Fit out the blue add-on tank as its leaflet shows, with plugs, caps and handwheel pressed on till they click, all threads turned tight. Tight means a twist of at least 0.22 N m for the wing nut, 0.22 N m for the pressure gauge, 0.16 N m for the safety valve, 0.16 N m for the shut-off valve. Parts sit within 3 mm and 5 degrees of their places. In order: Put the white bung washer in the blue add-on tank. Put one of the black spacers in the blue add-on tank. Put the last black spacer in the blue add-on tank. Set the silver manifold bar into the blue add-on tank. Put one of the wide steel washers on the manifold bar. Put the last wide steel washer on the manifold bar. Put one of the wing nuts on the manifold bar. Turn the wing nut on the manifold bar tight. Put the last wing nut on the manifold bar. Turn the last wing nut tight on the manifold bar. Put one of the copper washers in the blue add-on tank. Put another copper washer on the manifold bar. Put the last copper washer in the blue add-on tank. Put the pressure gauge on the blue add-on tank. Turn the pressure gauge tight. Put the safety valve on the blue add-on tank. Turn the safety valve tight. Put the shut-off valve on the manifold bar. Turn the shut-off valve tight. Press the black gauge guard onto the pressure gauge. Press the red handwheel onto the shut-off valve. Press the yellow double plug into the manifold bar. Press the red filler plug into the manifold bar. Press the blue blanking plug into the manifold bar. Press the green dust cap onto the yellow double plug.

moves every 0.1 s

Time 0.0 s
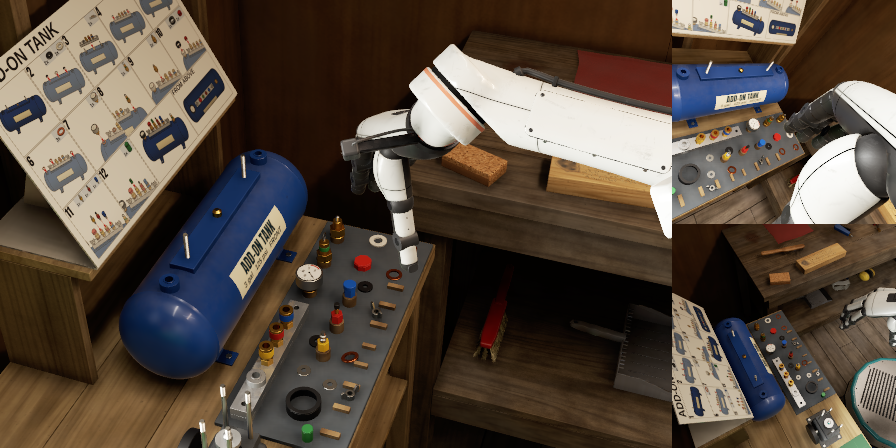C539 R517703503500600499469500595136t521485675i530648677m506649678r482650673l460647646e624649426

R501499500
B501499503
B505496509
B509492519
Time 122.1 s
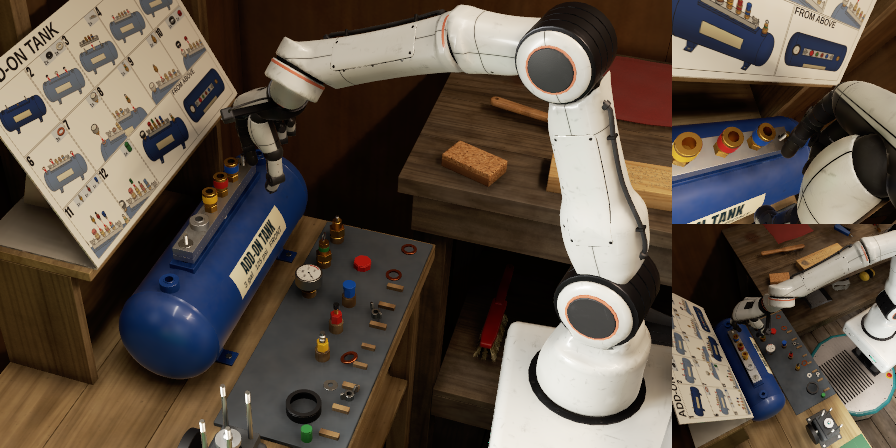C539 R472754597502600499457501590045t523521676i521612677m509562601r486558590l469557582e573653521

R520511455498500497500t500492502r500500503
R519511456498500497500t499498500r500500502l501499501
R518513456497500497500t499499500r500499502
R519514456497501496500l501499501
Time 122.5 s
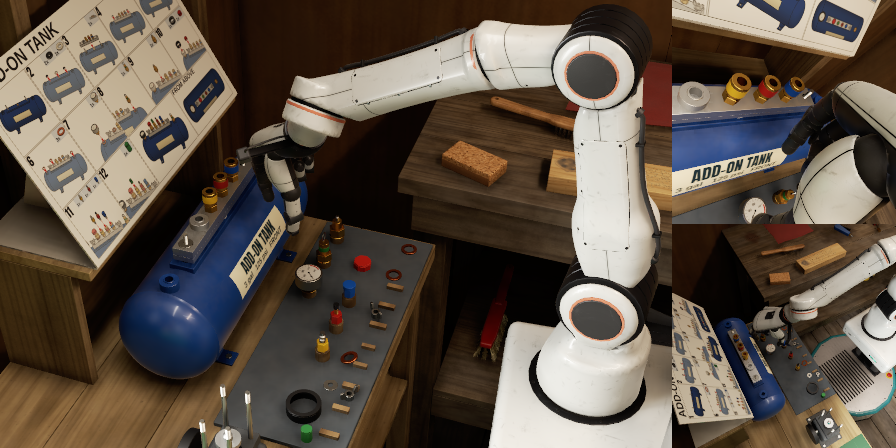C539 R480760578505600497457505590051t522517677i522616678m509562605r486557593l470556584e581650513

R519515456497501496500
R518516457497500497500
R518518457497500497500
R517518458497500497500
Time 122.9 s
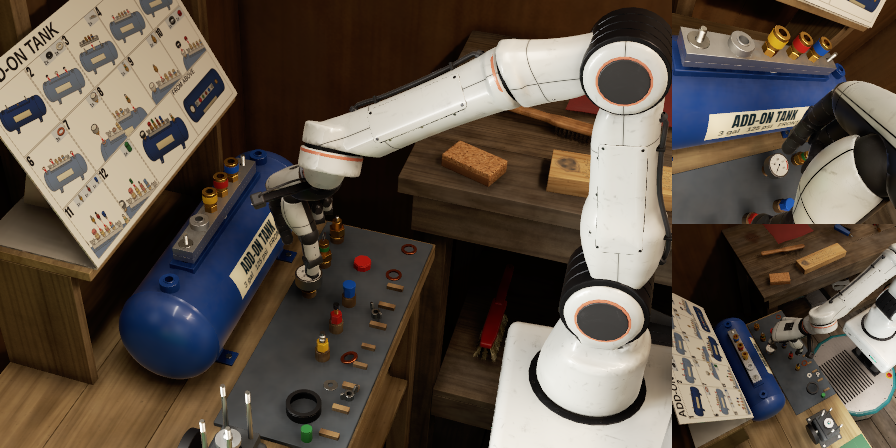C539 R489767559509599495458509590051t521517677i522616678m509562605r486557593l470556584e588649509

R518519458497500497500
R518521458497501497500
R517522459497501497500
R517524460497500497500
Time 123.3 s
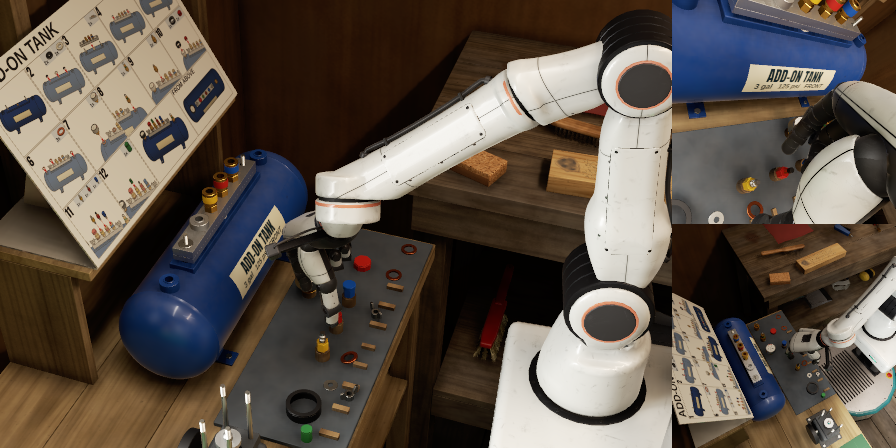C539 R496776541512599492459512591051t521517677i522616678m509562605r486557593l470556584e591649507

R516525462497500497500
R515529463
R513530467498500498500
R511530473498500498500
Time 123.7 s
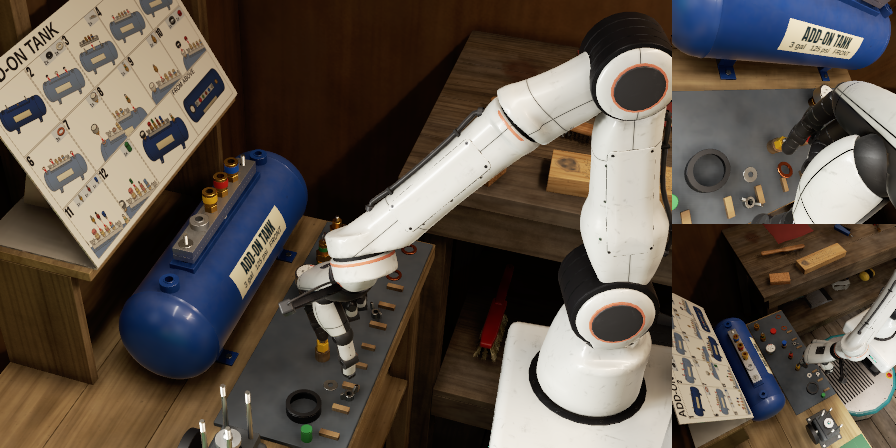C539 R503789526515598491460515590051t521517677i522616678m509562605r486557593l470556584e587649506

R508526481498500498500
R506522488498500499500
R503518492498500500500
R503514496
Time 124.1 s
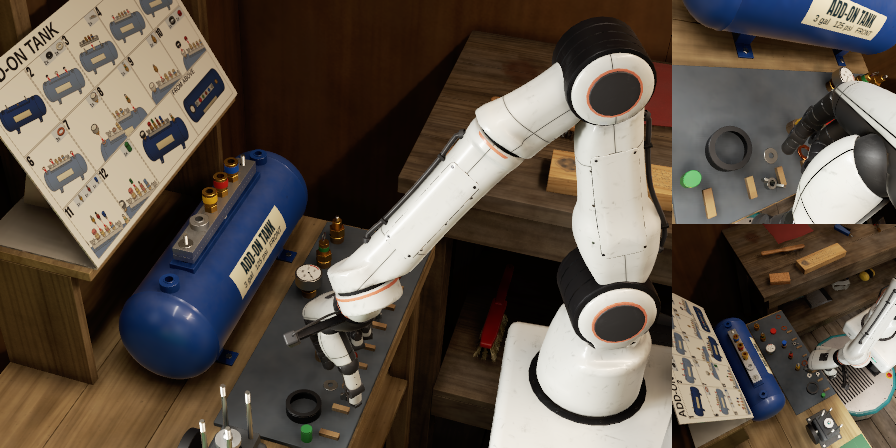C539 R505798522517598489460517590051t521517677i522616678m509562605r486557593l470556584e580650505

R502510498
R501505498
hold
hold
hold
